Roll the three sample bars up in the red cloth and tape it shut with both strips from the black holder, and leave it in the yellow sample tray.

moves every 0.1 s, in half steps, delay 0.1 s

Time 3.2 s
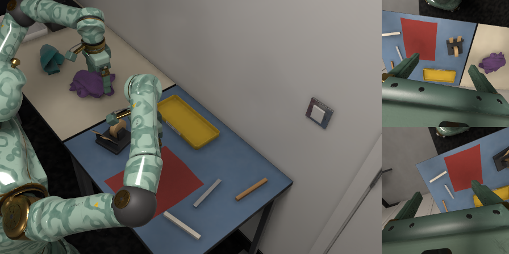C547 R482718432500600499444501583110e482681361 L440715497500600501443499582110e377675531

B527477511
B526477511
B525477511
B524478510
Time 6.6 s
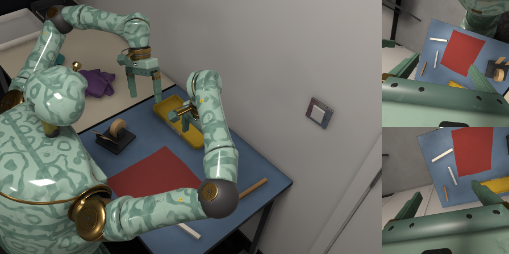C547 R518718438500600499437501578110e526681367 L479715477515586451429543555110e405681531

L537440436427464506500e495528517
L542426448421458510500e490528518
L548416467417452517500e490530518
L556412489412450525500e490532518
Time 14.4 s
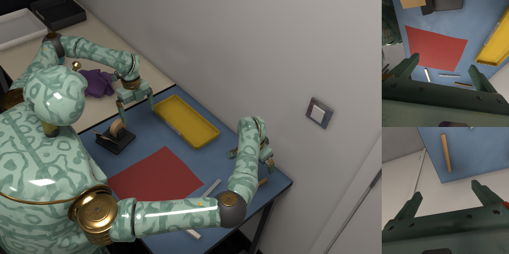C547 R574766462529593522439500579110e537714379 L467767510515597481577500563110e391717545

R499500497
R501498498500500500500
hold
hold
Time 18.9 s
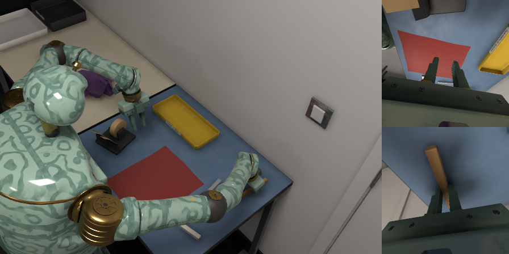C547 R578820471527594520440500580015e529743399 L467782510515597481578500563030e391725545

R479458502500490500500
R457460503500480500500
R440474504499472502500
R431486505499464502500
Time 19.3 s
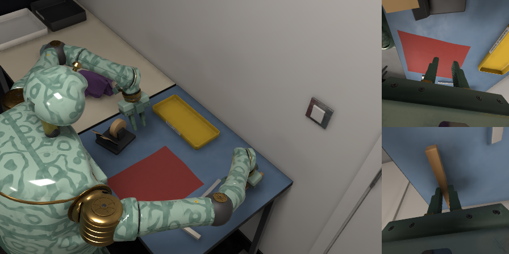C547 R572811471526594523432500573015e532738394 L467782509515597481578500563030e391725545

R424496507499462502500
R420496506501462503500
R420498506499460502500
R420496506500460500500
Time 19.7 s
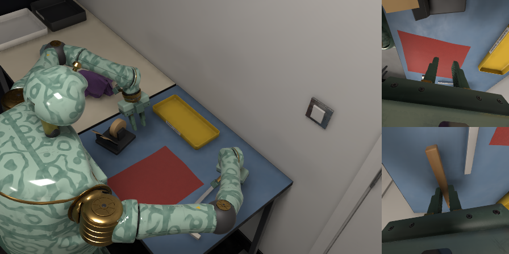C547 R557810473518594529415500552015e534737388 L467782510515597481578500563030e391725545

R422496507500462500500
R420496506499462502500e502496494
R420496506499460502500e501496498
R420496506499460502500e500498500
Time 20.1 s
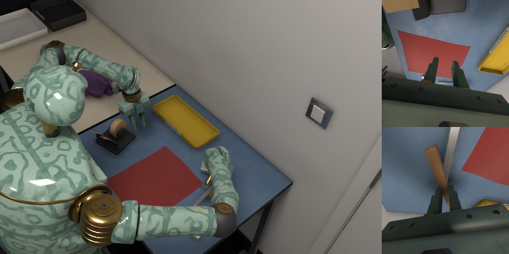C547 R540810474509594533403500526015e535737385 L467782509515597481578500563030e391725545

R423498505499462502500
R423496505499462502500
R420496506500462500500
R420496506500462500500
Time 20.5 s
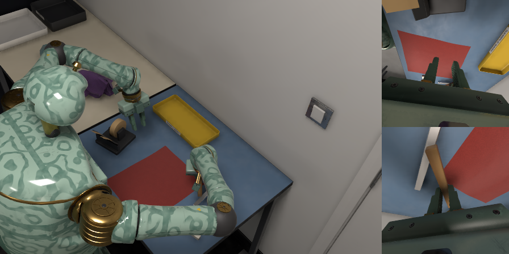C547 R524809475499594534400500498015e534737386 L467782509515597481578500563030e391725545

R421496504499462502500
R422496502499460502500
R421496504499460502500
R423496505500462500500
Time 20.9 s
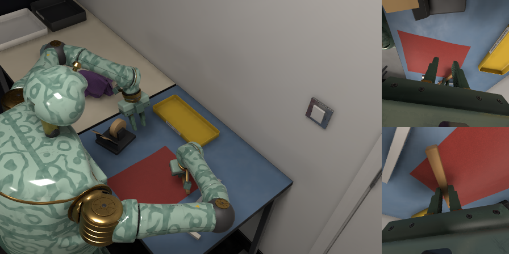C547 R507808476489594533405500470015e534738389 L467782509515597481578500563030e391725545

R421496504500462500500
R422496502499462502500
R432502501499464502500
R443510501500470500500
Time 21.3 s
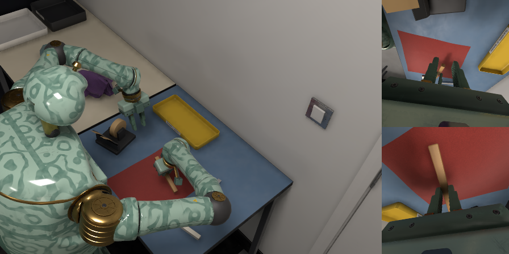C547 R490808477481594528417500445002e532739395 L467782509515597481578500563030e391725545

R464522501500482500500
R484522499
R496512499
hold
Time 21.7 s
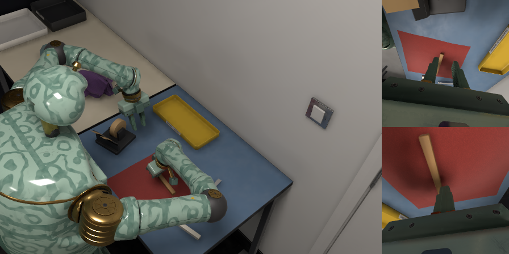C547 R484811477478594526424500436000e530743399 L467782510515597481578500563030e391725545

hold
R504500501497502497540
R510502503492504493540
R515506505485508487524
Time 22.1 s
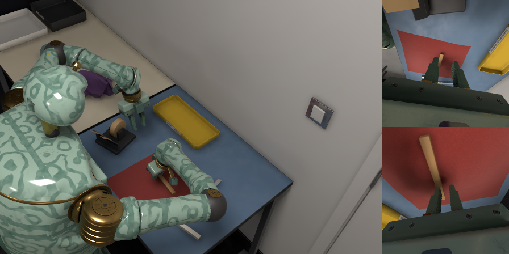C547 R485812477479595525423500436034e529743400 L467782509515597481578500563030e391725545

R519510506482512484500
R517520505485510487500
R511528504492506493500
R504532499497502497500
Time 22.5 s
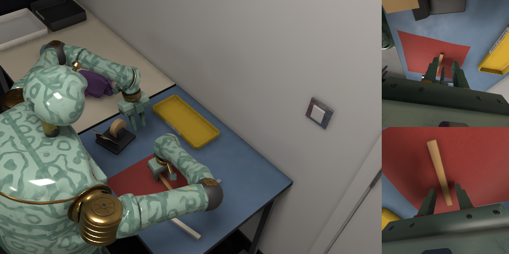C547 R488815479489598515419500442042e527740407 L467782510515597481578500563030e391725545

R501528498
R498518499
hold
hold
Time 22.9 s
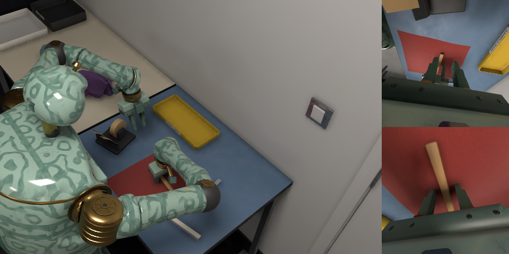C547 R488820479490598514419500442042e525743408 L467782509515597481578500563030e391725545

R500498500500500500460
R501498498500500500460
R498498499500500500460
R498500499
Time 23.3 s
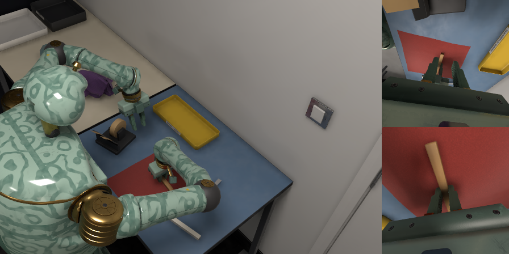C547 R488820479490598514419500442015e525743408 L467782510515597481578500563030e391725545

hold
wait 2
R498486499
R494474498
R480480498500492500500
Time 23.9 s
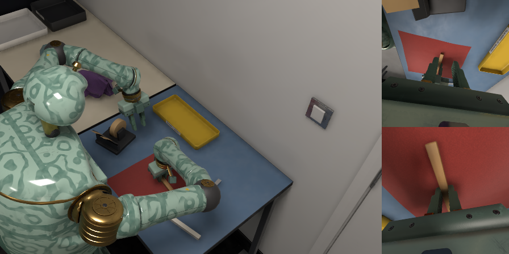C547 R488820479490598514419500442015e525743408 L467782510515597481578500563030e391725545

R468494496498486499500
R472510495498488499500
R487520496
R497516497
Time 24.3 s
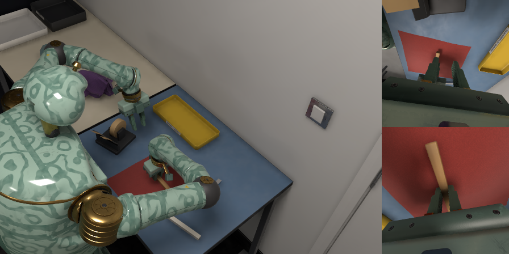C547 R483818478489599513423500437015e525742410 L467782510515597481578500563030e391725545

R500504500502500501510
R500500500500500500508
R500496500
R500484500
